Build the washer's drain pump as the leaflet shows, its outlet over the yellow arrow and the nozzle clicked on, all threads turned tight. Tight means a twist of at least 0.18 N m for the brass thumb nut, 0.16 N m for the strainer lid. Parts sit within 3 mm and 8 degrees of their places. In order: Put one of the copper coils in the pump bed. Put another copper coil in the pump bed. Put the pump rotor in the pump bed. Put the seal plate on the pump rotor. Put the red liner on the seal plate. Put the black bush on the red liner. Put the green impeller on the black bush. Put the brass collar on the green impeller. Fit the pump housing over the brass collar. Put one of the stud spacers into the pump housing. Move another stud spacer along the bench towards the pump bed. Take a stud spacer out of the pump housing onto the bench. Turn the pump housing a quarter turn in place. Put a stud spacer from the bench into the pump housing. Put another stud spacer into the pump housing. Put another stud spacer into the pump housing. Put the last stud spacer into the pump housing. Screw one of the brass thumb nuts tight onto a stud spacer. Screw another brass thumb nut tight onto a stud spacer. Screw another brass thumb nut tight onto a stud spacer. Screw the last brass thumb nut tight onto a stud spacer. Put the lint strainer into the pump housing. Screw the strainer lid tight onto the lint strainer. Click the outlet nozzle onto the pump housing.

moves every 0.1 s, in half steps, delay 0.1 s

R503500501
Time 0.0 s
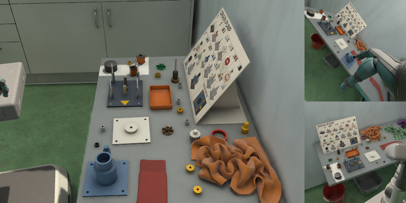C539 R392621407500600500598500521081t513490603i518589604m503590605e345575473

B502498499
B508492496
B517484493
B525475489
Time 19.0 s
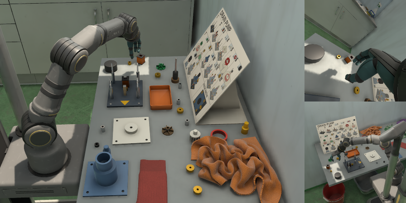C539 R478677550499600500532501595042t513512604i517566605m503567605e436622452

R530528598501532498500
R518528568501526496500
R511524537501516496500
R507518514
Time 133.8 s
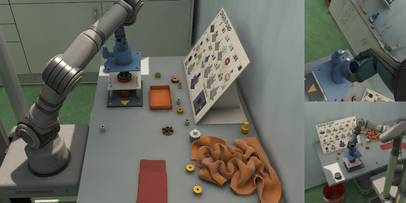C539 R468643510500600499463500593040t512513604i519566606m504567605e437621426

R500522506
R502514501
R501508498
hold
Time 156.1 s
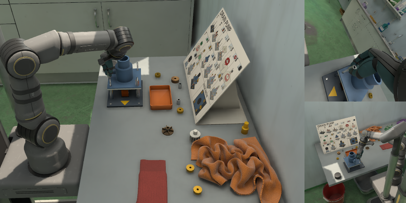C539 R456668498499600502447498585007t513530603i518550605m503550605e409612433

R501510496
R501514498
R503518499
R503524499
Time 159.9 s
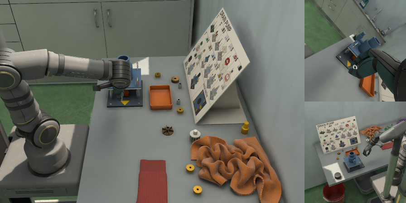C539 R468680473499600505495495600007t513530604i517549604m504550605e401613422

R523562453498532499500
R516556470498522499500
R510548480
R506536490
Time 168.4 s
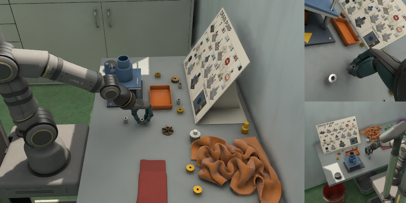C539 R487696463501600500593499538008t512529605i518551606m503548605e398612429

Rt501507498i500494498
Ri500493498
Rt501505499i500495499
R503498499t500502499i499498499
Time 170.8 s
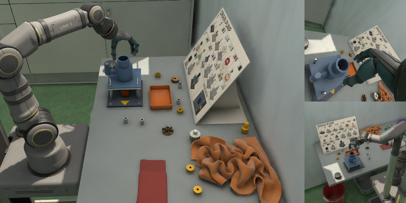C539 R470653508500600500586500551064t512501604i518577606m503577605e397612433

R497506512
R502510501
R503508499500500500500
hold
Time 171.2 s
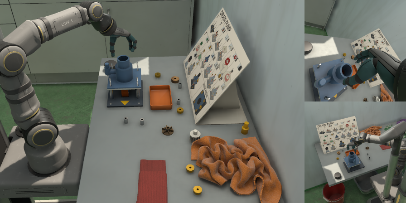C539 R468653512500600500585500553064t512501604i518577606m503577605e398612434

R501502498
hold
R501500498
hold
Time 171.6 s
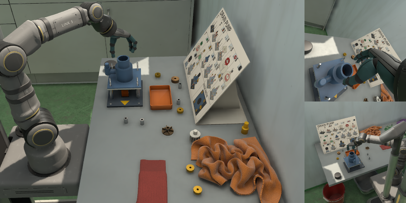C539 R468654512500600500585500553064t512501604i518577606m503577605e398612434

hold
R501512498
R501526498
R501538498
R503538499t500503500i500499500m500497500
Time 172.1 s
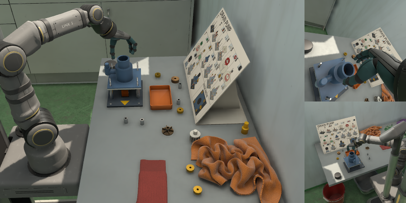C539 R468656512500600500585500553064t512501604i518577606m503577605e398612434

R503534497t500508500i500493500m500491500
R501528498t500512500i500490500m500488500
R501518498t500511500i500490500m500493500
Rt500504500i500496500m500495500
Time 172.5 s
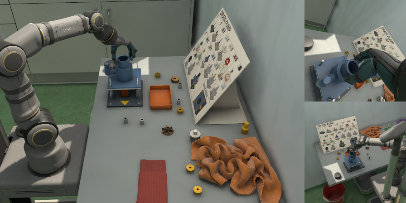C539 R468662512500600500585500553046t512510605i518569606m503568605e398612434

Rt500499500i500500499m501500500
Rt501507499i500495499m500497499
Rt501515498i500490499m500495499
Rt502520497i499487499m500493499
hold
Rt502521496i499486498m500492499
hold
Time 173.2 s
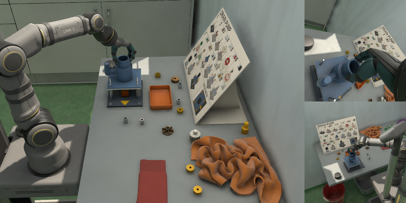C539 R468663512500600500585500553041t512513605i518566605m503565605e398612434

hold
R501494498
R501488498
R503480499
R503472499
R503468499
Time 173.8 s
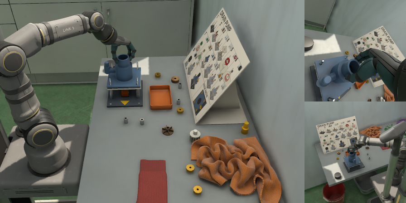C539 R468661512500600500585500553041t512513605i518566606m503565605e398612434

R501462498
R501460496t502519496
R501460498
R501464498500498500500i500487498
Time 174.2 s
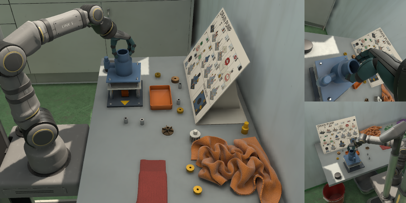C539 R469655511500600500585500553041t512513605i518566606m503565605e398612434

R501468498500494500500
R501476498500486500500
R503486497500476500500t501518497i499488498
R503492499500468500500
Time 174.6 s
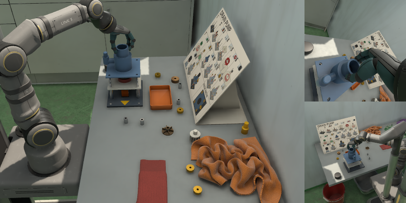C539 R468650512500600500582500557040t513513604i518566606m503565605e399612434

R503494499500460500500
R501494498499456502500t501517497m501494498
R501492496500454500500i500489498
R501492498500452500500
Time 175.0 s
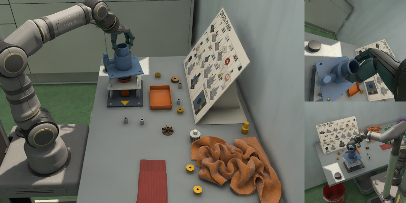C539 R469649512500600500567500574041t513512605i518566605m503565605e400612433

R503494499500452500500t501518497
R503494499500450500500t501519496i499488498m500493499
R503494499502450501500t501520496i499487498
R503492499502450501500
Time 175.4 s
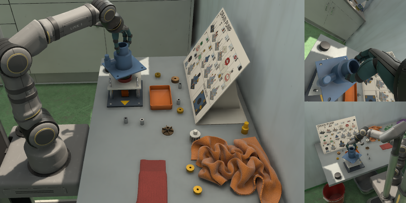C539 R469648512500600500543500590041t513512605i518566605m503565605e402612434

R503492499500450500500
R501494498500452500500
R501494498500452500500t501518496i499488498
R501494498500452500500
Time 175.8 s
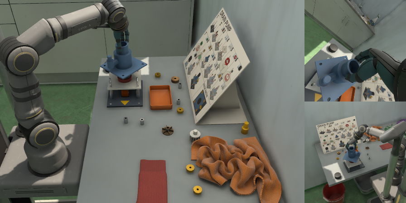C539 R469647512500600500516500599041t513512605i518566605m503565605e407612436

R503492497500450500500
R503494497499450502500
R503494499499450502500
R501494498500452500500
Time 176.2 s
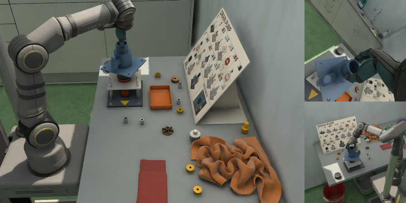C539 R469646511500600500487500599041t513512604i518566605m503565605e412612440

R501494498500452500500
R501494498500458500500
R501494498500462500500
R501494498500468500500t500517497i500489498
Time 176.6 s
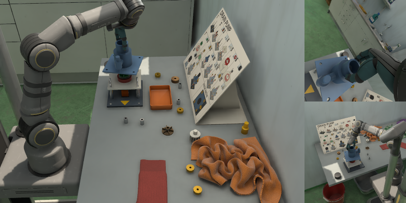C539 R469646512500600500461500592041t513512604i518566605m503565605e419613444

R501496498500472500500
R501502498499482502500
R501508498
R501508498
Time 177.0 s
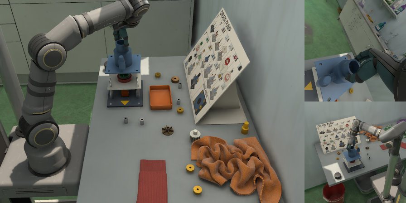C539 R469646512500600500447500585041t512512604i518566605m503565605e423615446

R501506498
Rt501518497
R501500498
hold
hold
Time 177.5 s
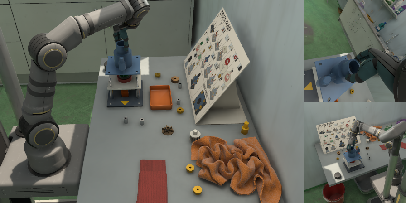C539 R469647512500600500447500585041t512512604i518566605m503565605e423615447

R501504498
R501512498501498498500
R500518500503498499500
R500520500
R500518500502498501500
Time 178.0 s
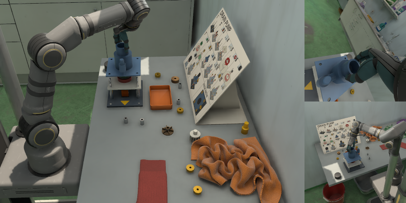C539 R469649512500600500446500584041t512512604i518566605m503565605e423615446

R500516500
R500514500
R501512498
R501512498
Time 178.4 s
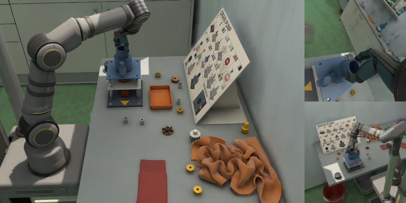C539 R469652512500600501446499584041t512512604i518566605m503565605e423615446

R501514498
R501516498
R501518498
R501520498t502519497m501493498
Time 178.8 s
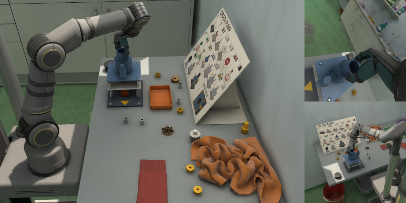C539 R469655512500600501446499584041t512512604i518566605m503565605e422615446

R501520498
R501520498
R501520498
R501520498t501520496i499488498m500493498
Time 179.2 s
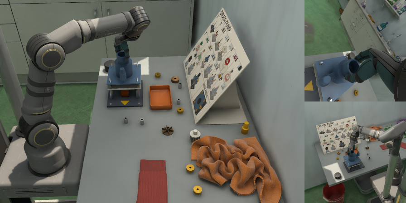C539 R469659512500600501446499584041t513512604i518566605m504565605e422615446

R501520498
R501518498
R501516498
hold
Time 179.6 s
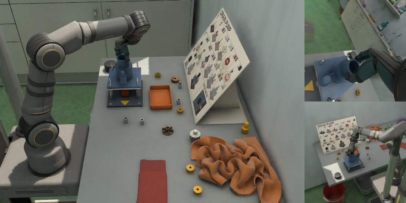C539 R469662512500600501446499584041t513512604i518566605m504565605e422615446

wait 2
R501500498t501516498i499491499m500495499
R501498498t500505500i500497500m500498500
R501496498t500499500i500501500m500501500
R501492498t500499500i500501500m500501500
R501476496t500499500i500502500m500502500
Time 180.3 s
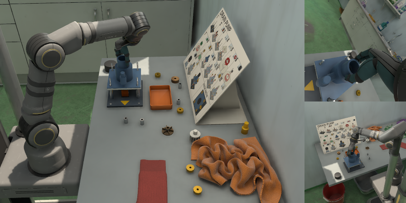C539 R469663512500600501446499584044t513510605i518567605m503566605e422615446

R504460489t500498500i500502500m500502500
R514452465t500495500i500505500m500506500
R525458437t500504500i500497500m500497500
R534486408t500508500i500493500m500495500
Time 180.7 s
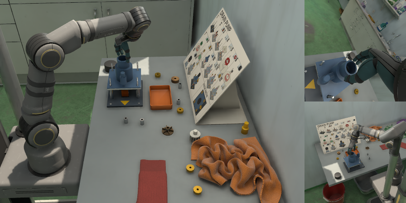C539 R470657509500600501446499584050t513507605i518571605m503570605e422614445

R540514393t500511500i500489500
R541536385t500505500i500495500m500495500
R544546384t500504500i500496500m500495500
R542548383498502499500t500506499i500495499m500497499
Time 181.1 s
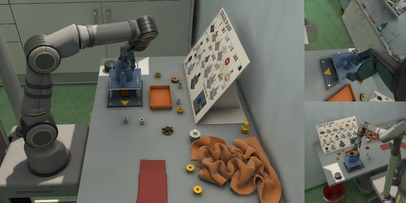C539 R476659492500600501446499584033t513517605i518561605m503563605e421614442

R543552386t500501500i500499500m500498500
R541560391t500504499i500497500m500498500
R538570399t500499500i500501500m500499500
R530580419
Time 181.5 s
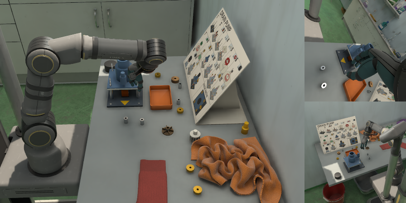C539 R483668473500600501447499585025t513521604i518558605m503559605e423614439

R521584442
R511576466
R507562483
R503542493
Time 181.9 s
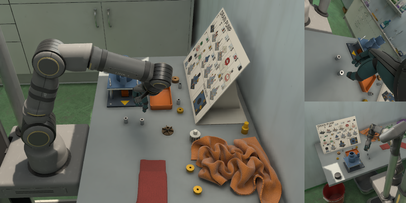C539 R487682463500600501447499584027t513519604i518559605m503559605e428615438

R501526498
R500514500
R500508500
hold
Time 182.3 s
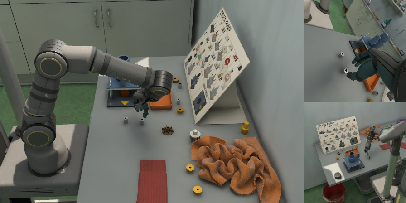C539 R487687463500600500447500585027t513519604i518559605m503559605e429616438

hold
hold
R503514499
R502528501
R502538501499502502500
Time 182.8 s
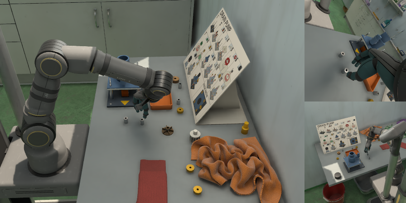C539 R487687463500600500447500584027t513519604i518559605m503559605e429616439

R500538500t500502500i500498500m500498500e513506511
R501534498t500508500i500493500m500492500
R500528500t500505500i500495500m500496500
R500518500t500505499i500498500m500499500
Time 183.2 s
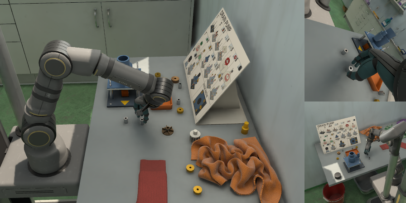C539 R487694463499600500447500585022t513522604i518557605m503557605e432617440

Rt500500501i500499500m500499500
Rt500503500i500496500m500496500
R501500498
Rt500504500i500496500m500496500
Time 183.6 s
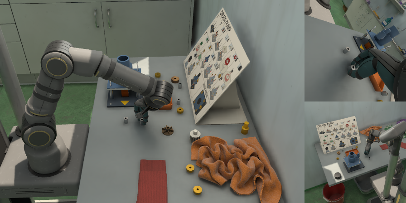C539 R487696463500600500447500585015t513526605i518553605m503553605e432617440

Rt500504499i500499500m501500500
Rt501507498i499497499m500499500
Rt501510497i499494498m500499499
Ri499493497
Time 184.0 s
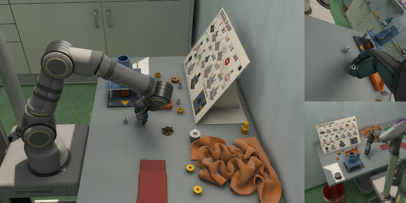C539 R487696463500600500447500585010t513529604i518552605m504551605e433618440

Ri500492497m500498499
R500492500t501509497
R499478502500502500500
R499464513500510500500
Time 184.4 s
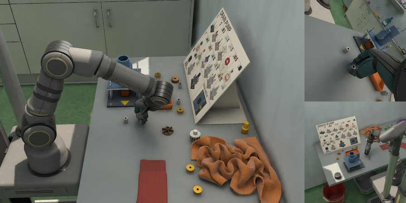C539 R487696463500600500447500585008t512530604i518551605m503549604e432617440

R497452529500522500500
R495440552500534500500
R490428574500540500500
R488422585500544500500t503508498
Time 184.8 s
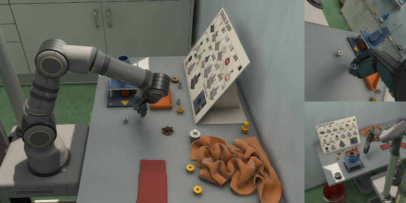C539 R487689467500600500456500590007t512530604i518551605m503549604e428616440

R488424590500546500500
R488426590503546499500
R489424593503546499500
R489430588503544499500
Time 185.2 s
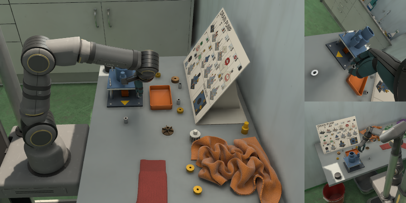C539 R485676482500600499481501598007t513530604i518551605m503549604e419613439

R490440580502542501500
R491460561502536501500
R495480541502528501500
R497498523500518500500
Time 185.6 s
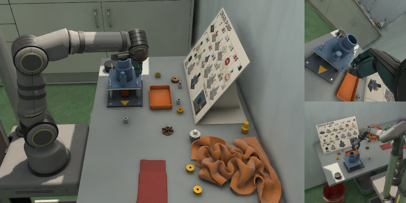C539 R483666496500600500506500600007t513530604i518551605m503549604e413612438

R501510509500510500500
R502512501
R501510498
hold
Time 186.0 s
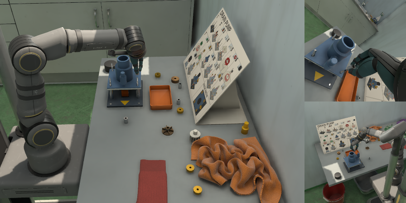C539 R482666499500600500514500599007t513530604i518551605m503549604e412612438

hold
R501502498
hold
R501500498
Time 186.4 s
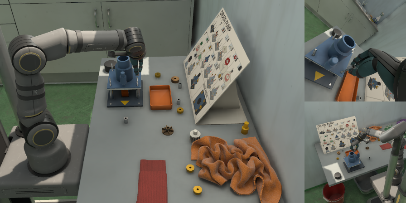C539 R482667499500600500514500599007t513530604i518551605m503549604e412612438

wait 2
R501502498502500501500
R501504496503500503500
R500506494
R500506494503500503500
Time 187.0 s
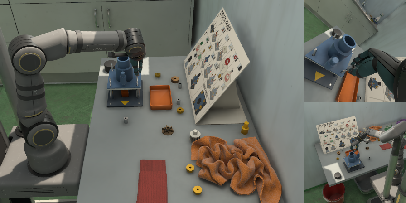C539 R482668499500600501514499599007t513530604i518551605m503549604e412612438

R501508496
R501510498
R501514498
R501518498
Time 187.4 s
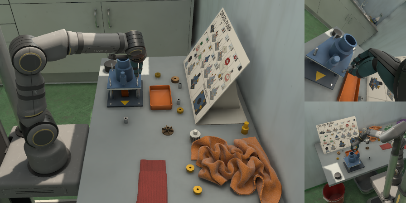C539 R482669499498600502514498599007t513530604i518551605m503549604e413612438

R501524498
R501532498
R501534498
R501534498
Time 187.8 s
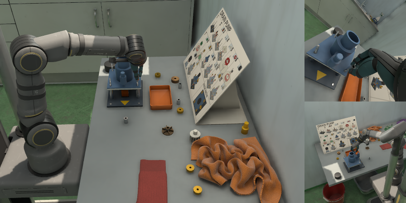C539 R482673499498600502514498599007t513530604i518551605m503549604e413612438

R501526498
R501520498
R501512498
hold
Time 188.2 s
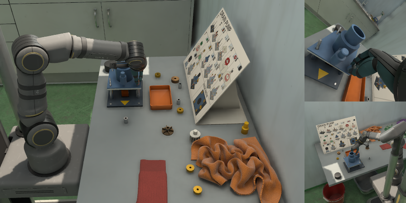C539 R482678499498600502514498599007t513530604i518551605m503549604e414612439

hold
hold
R501498498t502507498i499493498
R501496498t501502499i500498499
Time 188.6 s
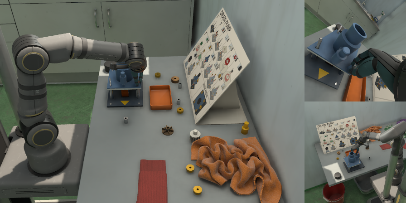C539 R482679499498600502514498599007t513530604i518551605m503549604e414612439

R501494498t500499500i500501500m500501500
R501490498t500499500i500501500m500502500
R501476498t500498500i500502500m500503500
R500462494t500499500i500499500m500501500
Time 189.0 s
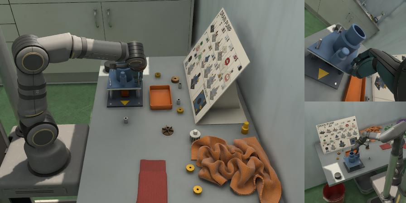C539 R482678499498600502514498599010t513529604i518553605m503550604e414612439

R495452479502494501500t500497500i500502500m500503500
R490452461500486500500t500492500i500507500m500507501
R482468441500474500500t500492500i500506500m500507501
R478490427498464499500m500505501
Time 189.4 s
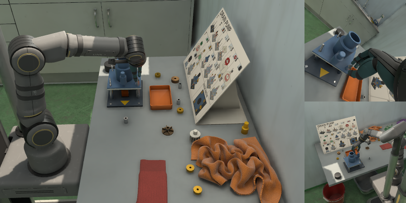C539 R481670495498600502509498600020t512523604i518558605m503555605e412612437

R475512412498458499500m500503500
R473526405498456499500
R471538400499456497500m500501500
R470546402499458497500
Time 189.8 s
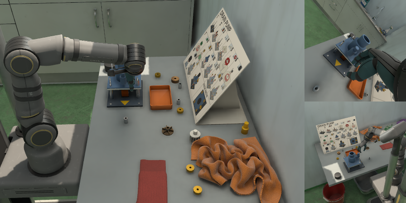C539 R477672480499600501486499599027t512520604i518559605m503559605e410612435

R475550417498462499500
R482550437498468499500
R488548459
R494544476498490499500
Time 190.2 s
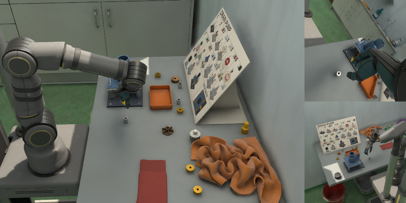C539 R472680467500600500465500594027t512520604i518559605m503560605e410612434

R498534488
R500524496
R501516498
hold
